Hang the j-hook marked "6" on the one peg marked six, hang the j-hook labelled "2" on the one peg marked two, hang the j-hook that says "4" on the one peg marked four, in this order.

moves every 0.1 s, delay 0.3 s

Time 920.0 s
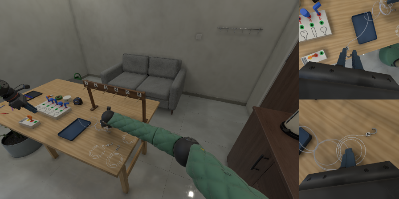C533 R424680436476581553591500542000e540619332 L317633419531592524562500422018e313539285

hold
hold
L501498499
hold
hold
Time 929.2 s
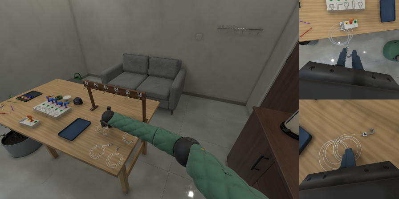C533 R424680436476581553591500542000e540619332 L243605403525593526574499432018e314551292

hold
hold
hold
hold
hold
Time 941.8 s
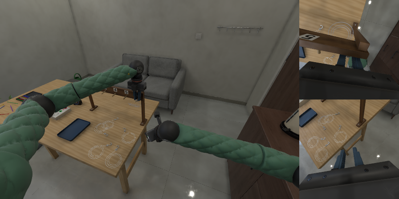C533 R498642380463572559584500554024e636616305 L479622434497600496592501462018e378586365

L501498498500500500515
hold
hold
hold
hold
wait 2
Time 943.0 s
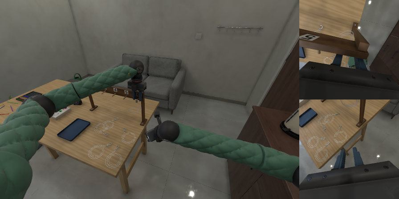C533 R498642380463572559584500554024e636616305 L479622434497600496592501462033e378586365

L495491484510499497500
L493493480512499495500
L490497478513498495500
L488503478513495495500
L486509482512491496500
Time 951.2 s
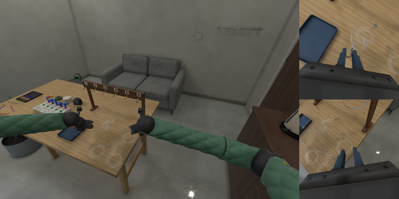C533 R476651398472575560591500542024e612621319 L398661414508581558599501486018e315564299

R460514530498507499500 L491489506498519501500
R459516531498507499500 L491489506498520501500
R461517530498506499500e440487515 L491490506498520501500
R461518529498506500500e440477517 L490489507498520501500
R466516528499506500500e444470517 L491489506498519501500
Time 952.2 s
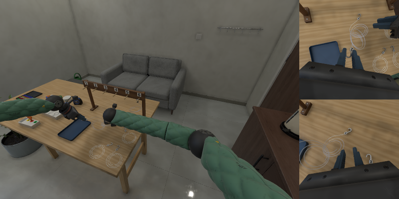C533 R436669430489580558598500519024e556613337 L389652422540585534565500424018e315560295

R499500502 L499497500500503501500
hold
hold
hold
hold
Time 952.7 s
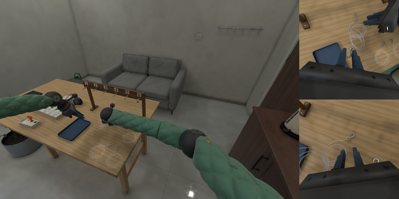C533 R432672434490581558599500517024e546612337 L387650423542586527554500416018e316561297

hold
hold
hold
hold
hold
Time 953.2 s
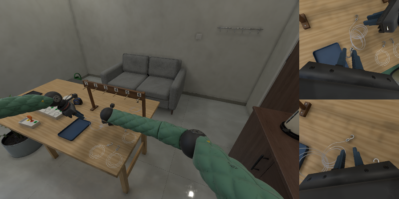C533 R432671434490581558599500517024e546612337 L386650424542586527554500416018e316561298

hold
L502498499
hold
hold
R497497499500496500500
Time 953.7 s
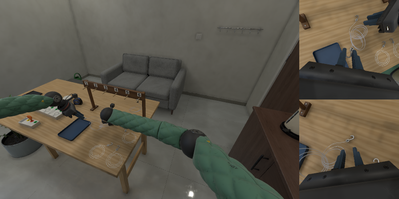C533 R432671434490581558599500517024e546612337 L387650424542586527554500416018e316561298

R492497500500492500500
R487496502500487500500
R484497503499484500500
R488502503499486500500
R493507501500491500500
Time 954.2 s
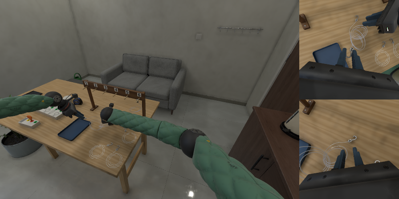C533 R430671434485581557597500525024e546611337 L387650424542586527554500416018e316561298

R497511501500495500500
R498511500500497500500
R500508500
R500503499
hold
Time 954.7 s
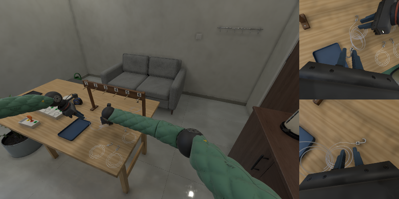C533 R425675436476582552591500542024e543611337 L387650424542586527554500416018e316561298

hold
R501498499500500500476
hold
hold
hold
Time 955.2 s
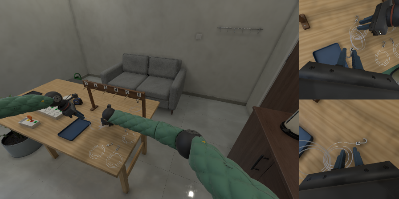C533 R425677437475582552590500543024e542612336 L387650424542586527554500416018e316561298

hold
hold
hold
hold
hold
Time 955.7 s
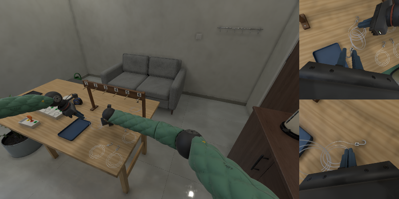C533 R425677437475582552590500543001e542612336 L387650424542586527554500416018e316561298

hold
hold
hold
hold
L497496498
L493495497
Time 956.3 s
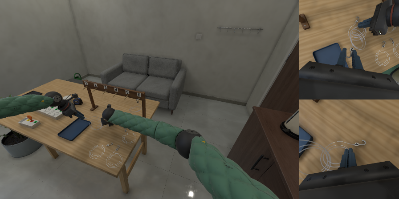C533 R425677437475582552590500543001e542612336 L387650424542586527554500416018e316561298

L486493496499500501500
L479491496
L471489495
L467487493500500501500
L463486492499500502500
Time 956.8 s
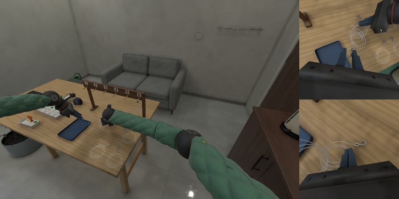C533 R425677437475582552590500543001e542612336 L382649423542587527554500416018e315560296

L461486492
L463487493499500501500
L461486493499499502500e498501494
L462485493e498502496
L461485493499500501500e498501497
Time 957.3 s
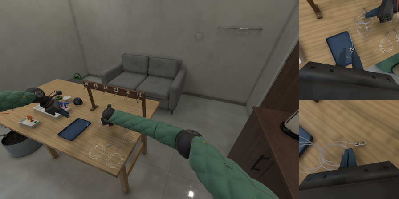C533 R425677437475582552590500543001e542612336 L361642420540588526554500416018e312555287

L461485493499500501500e499500499
R501498498 L462486493499500502500
L461485492499500502500
L463486493499500502500
L461486493
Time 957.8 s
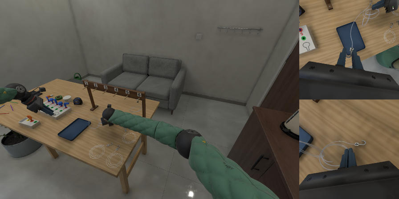C533 R425677437475582552590500543001e542612336 L341636417538589524555499416018e311553281

L462486493499499501500
L462486492499499502500
L465487493
L470488494
L476490495499500501500
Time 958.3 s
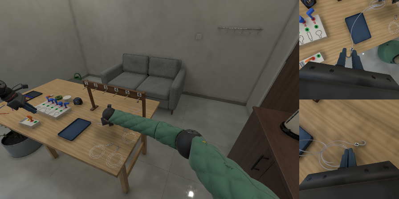C533 R425677437475582552590500543001e542612336 L320629414536590523555499417018e310551277

L484493496
L490495497500500501500
hold
hold
L501497499
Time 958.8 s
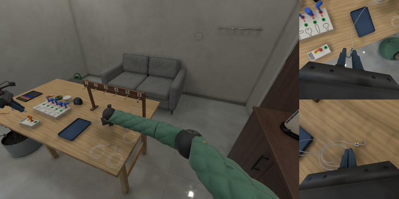C533 R425677437475582552590500543001e542612336 L307625412534591522555499417018e310550276

hold
hold
hold
hold
hold
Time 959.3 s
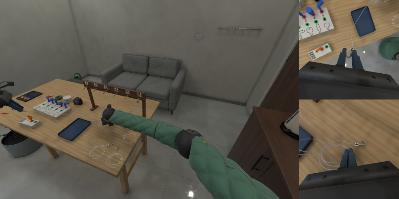C533 R425677437475582552590500543001e542612336 L306625412534591522555500417018e310550276

hold
hold
hold
hold
hold
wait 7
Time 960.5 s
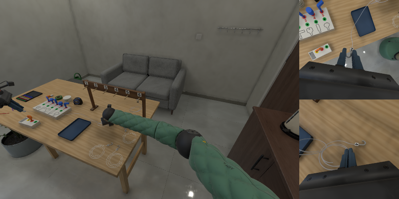C533 R425677437475582552590500543001e542612336 L306625412534591522555500417018e310550276

hold
hold
hold
hold
hold
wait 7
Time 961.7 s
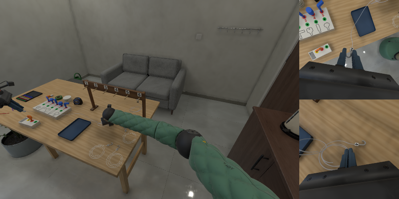C533 R425677437475582552590500543001e542612336 L306625412534591522555500417018e310550276

L498497498
L494496497
L488493496500499500500
L483491494500498500500
L477490493500497501500e501507509
L472488492500497501500e501509510
L466486491500497501500
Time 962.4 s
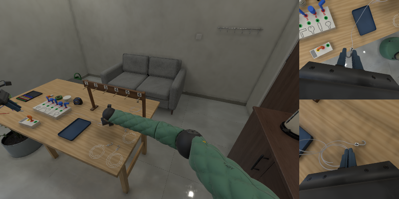C533 R425677437475582552590500543001e542612336 L301623411534591523556500417018e310550275

L463485490499497501500
L463485490499497501500
L463485490500497501500
L462485490500496501500
L462485490500496501500
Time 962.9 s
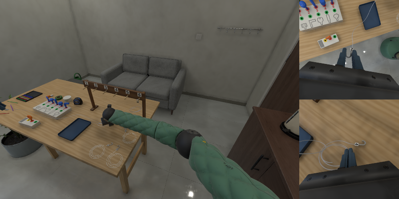C533 R425677437475582552590500543001e542612336 L285618408532592523561499420018e310551275

L463485490500497501500
L463485490500497501500
L465486491499497501500
L469488491499497501500
L476489493500497501500
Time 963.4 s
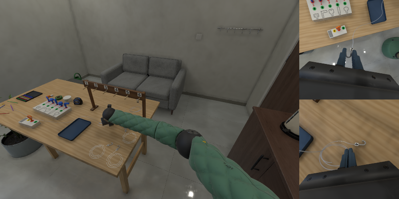C533 R425677437475582552590500543001e543612336 L262610403529592525566500425018e310551278

L481491494
L487493495
L493495496500499500500
hold
L500497498
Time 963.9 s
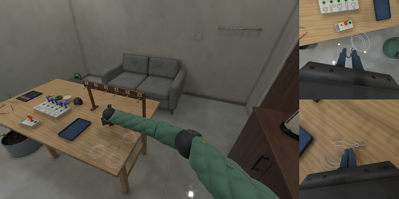C533 R425677437475582552590500543001e543612336 L249606401528593526568500427018e312553283

hold
hold
hold
hold
hold
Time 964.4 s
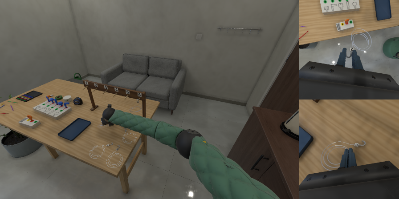C533 R425677437475582552590500543001e543612336 L248605400527593526569500428018e312553285

hold
hold
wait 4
R500498498500500500521 L505498500
L510498502501499499500
L518499506502499498500
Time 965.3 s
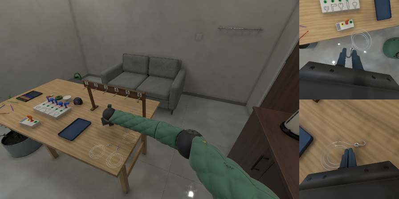C533 R425677437475582552590500543001e543612336 L248605400527593526569500428018e312553285

L527500510504498497500
R502496498 L537501514505497496500
R502493498 L545501517505496496500
R503489495501499500500 L551502520505496496500e499505501
R505486492 L552503521504496496500
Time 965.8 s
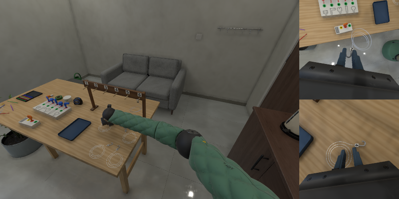C533 R425677437475582552590500543022e543612336 L256606404529591530571500429018e311551279

R510483488501499501500 L554503523503496496500
R513480483502499501500 L554503522502496497500
R517478477502499501500 L553503521502496499500
R520475473502498501500 L552503519501496500500
R525474469502498501500 L552503519499496501500
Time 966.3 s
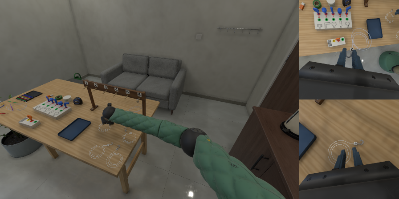C533 R428670433474581553590500544022e553611338 L284609416533587538576500435018e310550275

R529475466502497502500 L551503520498496501500
R533477464502497502500 L552504521497496501500
R537480464502498501500e544497495 L552505520497496502500
R540482466502498501500 L551504520496496503500
R542483467502497501500 L552505519495496504500
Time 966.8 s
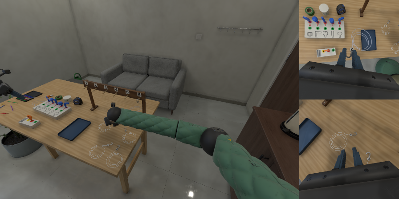C533 R440658417470578555588500548022e577611337 L311612427529587539581500441018e310551280

R545486469 L552505519493496504500
R548487471501498501500 L552504519493496505500
R548489473501498501500e547497483 L550504518492496505500
R549490473501498501500e547495481 L550504518492496505500
R549490474501499501500e547495479 L551505518491495505500e524514552
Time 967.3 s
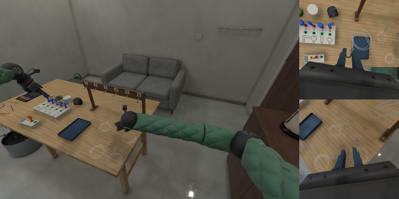C533 R459650401467575557586500551022e598610332 L336615437521592533585500447018e313555292

R546492476501499501500e543496478 L551505518490495505500
R541492479501499501500e538495479 L551503519490496505500
R535493482501499500500e531496481 L550505517489496506500
R528494485501499500500e524496485 L548504516489496506500
R522495488e519496488 L545503515490497505500
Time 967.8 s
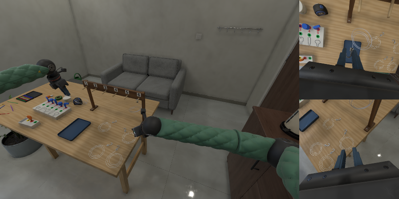C533 R486644386464573558585500553022e629607317 L365619448509598517589499455018e325563319

R515496491 L539502513491497504500
R509497494500499500500 L529501509493497503500
R504498496 L518500505496498502500
L510499502498499501500
L506498500
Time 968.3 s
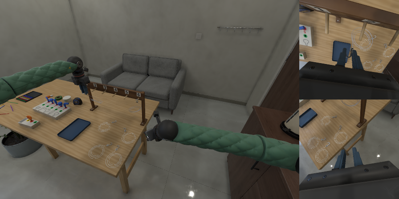C533 R497642380463572559584500554022e638605310 L386621456500600500592500460018e339566337

hold
hold
R501498499 L501498499
hold
R501499498 L501498498
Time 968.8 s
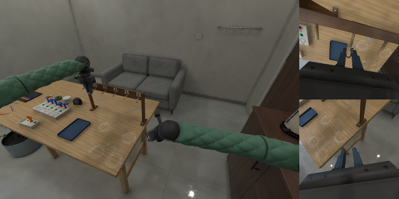C533 R498642380462572558584500554022e639605309 L392622458498600496593500462018e344567342

R501499498
hold
hold
hold
L501498501
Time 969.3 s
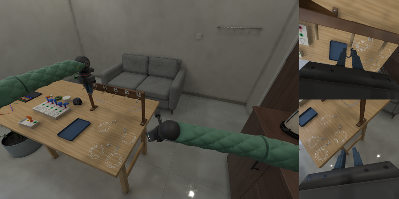C533 R499642379462572558584500555022e639605309 L392622458498600496593500462018e343567342

L502497504
L504496507
L505496509
L506497510
L505497511
L505497510
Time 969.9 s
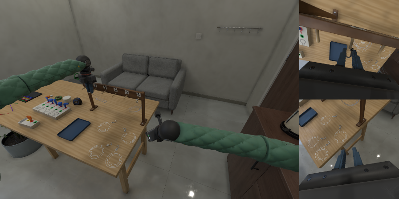C533 R499642380462572558584500554022e639605309 L393622460499600496593500462018e345567344

L505498510
L504499508
L504500507
L503500504
R500499499 L502499501
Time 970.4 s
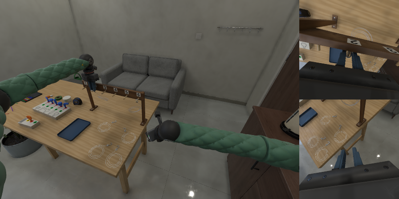C533 R499642379462572558584500554022e639605309 L395622467499600496593500462018e350567349

hold
hold
hold
hold
hold
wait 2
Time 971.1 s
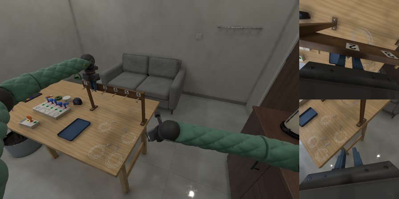C533 R498642380462572558584500554022e639605309 L396622469498600496593500462018e353568351

L500499499500500500515
hold
hold
hold
L501497498
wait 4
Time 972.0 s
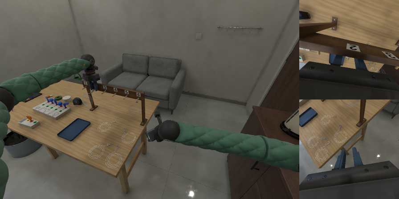C533 R498642379462572558584500555022e639605309 L396623469498600496593500462033e353568351

hold
hold
L500497498
L500495496502500500500
L499492494504500499500
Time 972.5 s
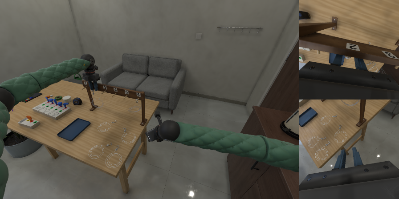C533 R498642380462572558584500554022e639605309 L396622469498600496593500462033e353568351

L497490490506500497500
L495490485509500496500
L493492479512501495500
L496499475514503494500
L501507473514505494500
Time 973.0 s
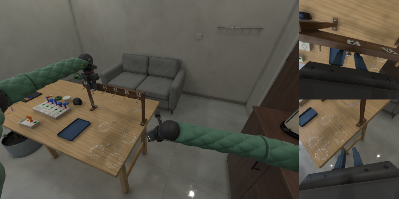C533 R498642379462572558584500554022e639605309 L395620466501600503593500462033e345567344

L508516474513508494500
L515524475511511493500
L522531477510514493500
R501499499 L526535478509516494500
L529538479508517494500
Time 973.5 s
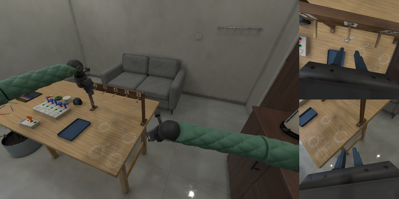C533 R499642380462572558584500554022e640605309 L394623455511596524589501455033e331567328

L531538481507517493500e500510498
L533540483507517493500e504511504
L533539487507517493500
L532539492506517493500
L531539497505517493500
